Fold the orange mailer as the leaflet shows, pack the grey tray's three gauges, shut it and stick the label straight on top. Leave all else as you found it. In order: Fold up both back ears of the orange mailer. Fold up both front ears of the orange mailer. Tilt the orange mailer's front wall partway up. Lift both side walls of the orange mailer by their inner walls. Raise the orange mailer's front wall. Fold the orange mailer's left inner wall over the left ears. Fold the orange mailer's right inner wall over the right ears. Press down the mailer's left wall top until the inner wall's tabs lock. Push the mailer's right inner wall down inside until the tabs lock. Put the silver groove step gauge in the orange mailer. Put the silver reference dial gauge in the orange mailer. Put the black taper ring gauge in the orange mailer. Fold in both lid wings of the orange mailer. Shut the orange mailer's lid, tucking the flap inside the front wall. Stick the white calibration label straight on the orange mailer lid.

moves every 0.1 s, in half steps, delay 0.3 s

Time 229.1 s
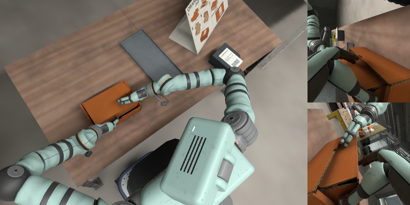C569 R503765354451586513420461455081t514492602i517581606m504590605e615725369 L480768327482582554405500469081t513507602i518411604m503410606e430679260

R510504497508500471500t500503500i500491499m500487500 L470468472488492500500t500498501i500512500m500511500
R509502495508492473500i501492499m500487500 L461466495480488499500t500501500i500511500m500511500
R510502497508482473500t500513501i500494500m500497500 L455466512476486499500t500498500i500501500m500505500
R510504497509478475500t501531498i500483499m500493499 L454464521474484500500t501480500i500508500m500504499
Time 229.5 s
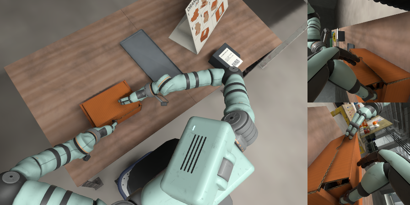C569 R505766354461591516415471457070t513496604i517576606m504580605e613726369 L478765322482583553405500468070t513502605i517420606m503419606e429676254

R508504497511480474500t503545492i500475496m500489498 L454464521472484500500t500498500i500503500m500503500
R506504497514484472500i500477495 L454464519472484502500t500497499m500505500
R503506495514486472500t502524491i500484495m500488498 L454466517474484502500t500501499i500501500
R501506496513488476500t498479504i501517503m500504502 L461470513478486499500t500496499
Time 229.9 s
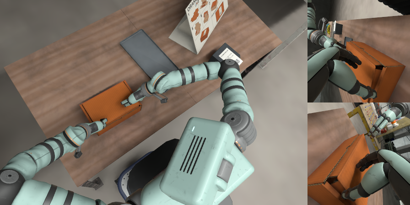C569 R507767353478596519416491446049t513508605i517567605m504571605e606718374 L468759323478591536409494459057t513498605i517428606m503427605e434662257

R502508498506494487500t497472506i501521504m500508502 L481482507488492500500
R502508498501498496500i501521504 Lt500496500i500503500m500502500
Ri500515501 Lt501483498i500511498m500506499
R502490498t500495500i500510500 L502498498t500498500i500499500m500500499
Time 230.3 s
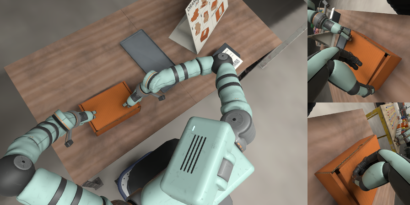C569 R508769353494596527423513437004t515536599i517548602m504558603e596712377 L458752326476596515414486451048t513493605i517432606m503432605e442651264

R502462498i500508500 Lm500498500
R513448504499504506500i500500501
R541460518492512515500i500496500
R567478531487518524500i500495500
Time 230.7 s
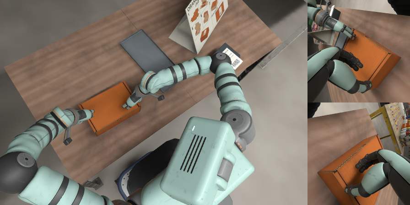C569 R508770353496596528424515437045t512512604i518570605m504567605e595712377 L457752326475596514415485450033t514482604i517439605m503436605e442650264

R578484536486522528500
R580486535486522528500i500498500
R578488536486522528500
R575490534484522527500
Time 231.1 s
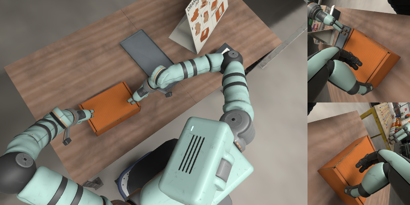C569 R516762357488596524418504443045t512511604i518569605m504567605e610708377 L457752326475596514415485450044t513488604i517432606m503432605e442650264

R573490532484522527500
R571488534487524526500
R570488539491530523500
R566490539495532519500
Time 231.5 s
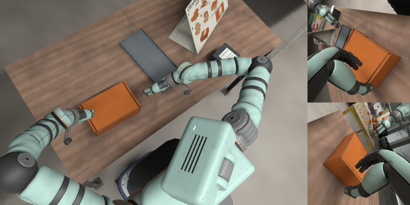C569 R532759364471594516412480458044t512511604i518568605m504567605e634701369 L458752326475596514415485450044t513489604i517432606m503432605e442650264

R564490539496534517500
R562490538496536517500
R562490538496536517500
R562490540496536517500
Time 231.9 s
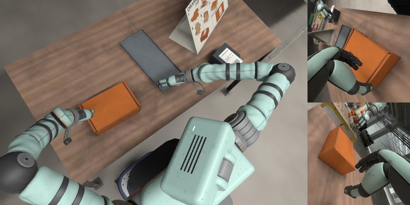C569 R547757373459590516410462478044t512511604i518568605m504567605e650696357 L457752326475596514415485450044t513489604i517432606m503432605e442650264

R564490539498536514500
R564490539498538514500
R562490540496538517500
R562490538496536515500
